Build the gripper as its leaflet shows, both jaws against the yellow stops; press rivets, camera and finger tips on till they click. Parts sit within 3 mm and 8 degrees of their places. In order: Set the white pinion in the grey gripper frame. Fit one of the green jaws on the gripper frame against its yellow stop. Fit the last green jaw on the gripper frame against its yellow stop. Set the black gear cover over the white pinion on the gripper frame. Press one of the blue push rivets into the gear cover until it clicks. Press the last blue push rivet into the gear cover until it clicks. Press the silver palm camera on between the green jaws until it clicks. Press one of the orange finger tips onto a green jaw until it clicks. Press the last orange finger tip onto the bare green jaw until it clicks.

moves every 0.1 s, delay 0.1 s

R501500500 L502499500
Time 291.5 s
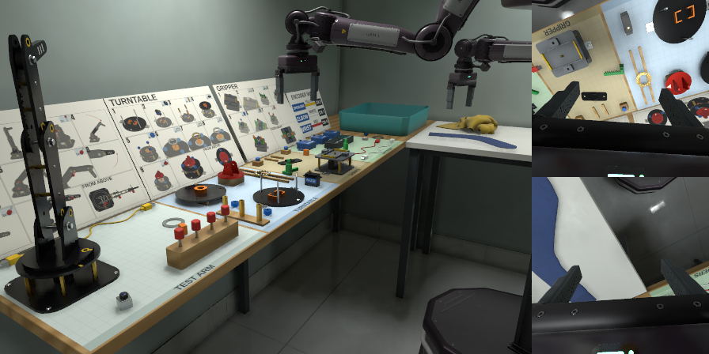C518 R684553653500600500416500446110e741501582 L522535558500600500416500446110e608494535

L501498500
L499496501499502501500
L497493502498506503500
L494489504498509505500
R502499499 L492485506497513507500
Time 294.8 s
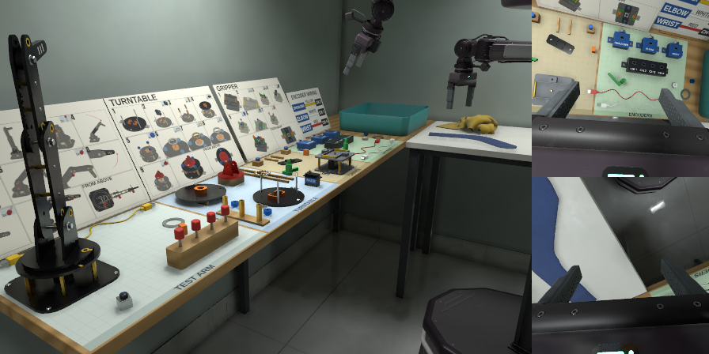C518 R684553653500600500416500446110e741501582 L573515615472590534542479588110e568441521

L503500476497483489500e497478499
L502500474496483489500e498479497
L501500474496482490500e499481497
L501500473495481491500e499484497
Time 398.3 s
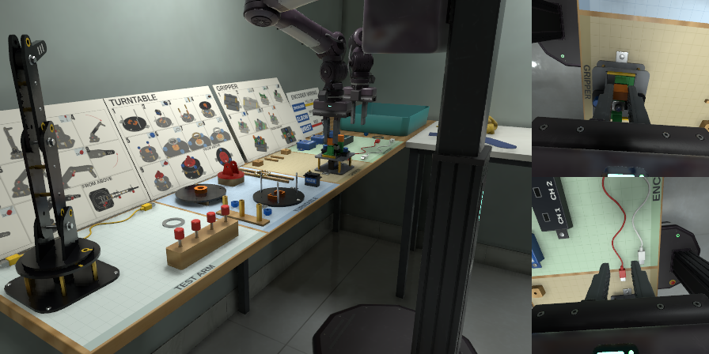C518 R581563623500600500584500445029e643458643 L550569572500600500416500554019e498470528

L500508499
L500506499
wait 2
L500503499
L500500499
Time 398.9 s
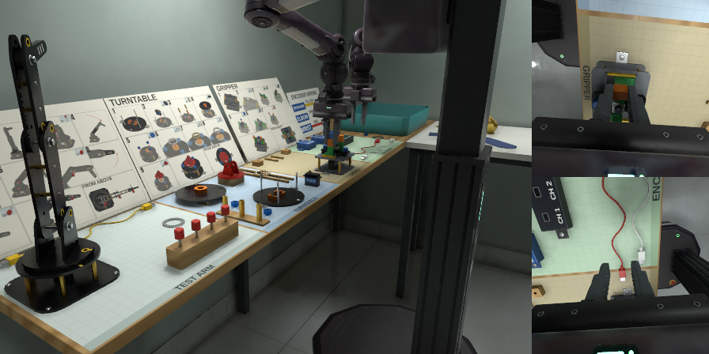C518 R581563623500600500584500445029e643458643 L550569572500600500416500554019e499470528

L500498499
L500497498
hold
L501498498
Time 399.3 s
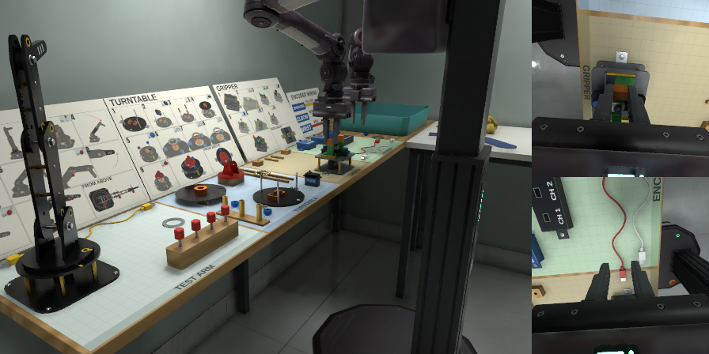C518 R581563623500600500584500445029e643458643 L549569572500600500416500554019e498470528

hold
hold
L500500498500501500510
L500501498
L500501499
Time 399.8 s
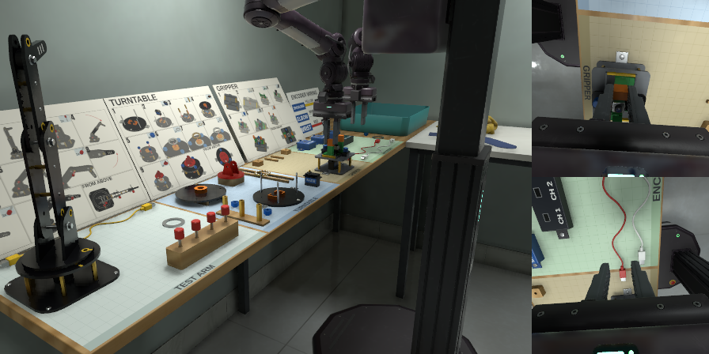C518 R581563623500600500584500445029e643458643 L550569572500600500416500554028e498470528

hold
hold
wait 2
L501492498501500500507
L501484500
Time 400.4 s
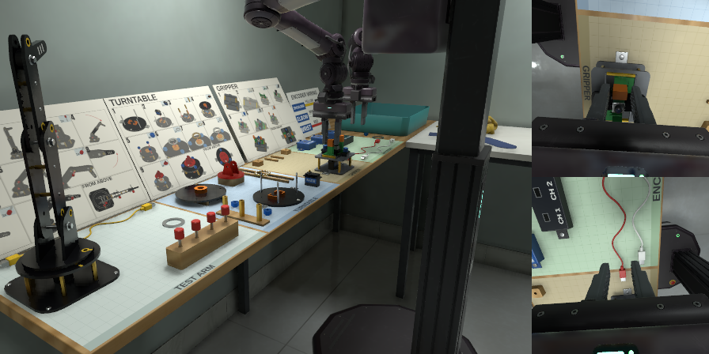C518 R581563623500600500584500445029e643458643 L550569572500600500416500554029e498469528

L505476507
L510471514e509483513
L513472518e515475519
L514476519499500500500e517477519
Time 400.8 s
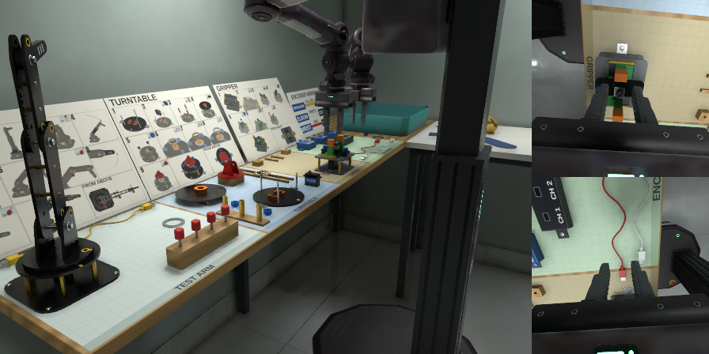C518 R581563623500600500584500445029e643458643 L552558576500600501416499554036e501461533

L511483514e513487513
L507489508e508492507
L503494503
hold
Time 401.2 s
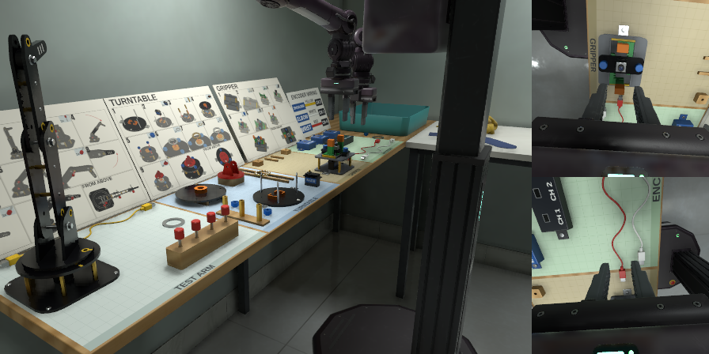C518 R581563623500600500584500445029e642457643 L557551582500600500416500554036e505457537

hold
hold
hold
hold
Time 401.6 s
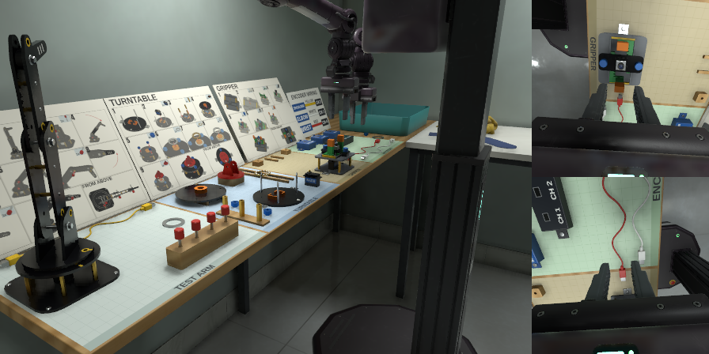C518 R581563623500600500584500445029e642458643 L556551582500600500416500554036e505457537

hold
hold
hold
hold
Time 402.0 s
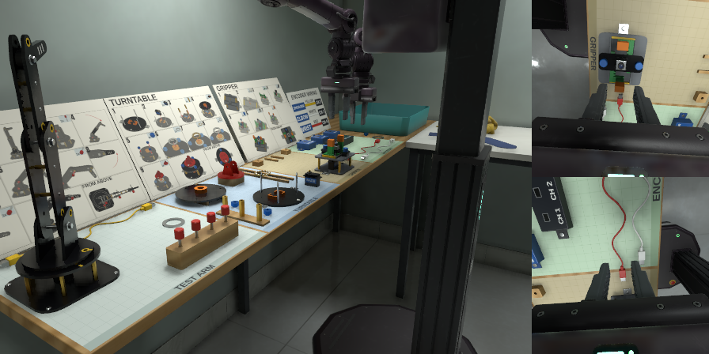C518 R581563623500600500584500445029e642458643 L556551582500600500416500554036e505457537

hold
hold
hold
hold
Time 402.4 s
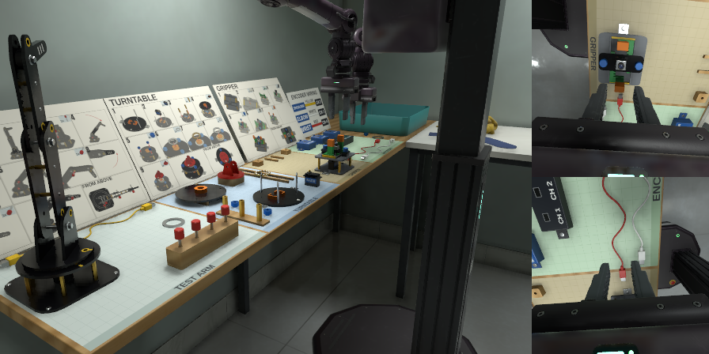C518 R581563623500600500584500445029e642458643 L556551582500600500416500554036e505457537

done
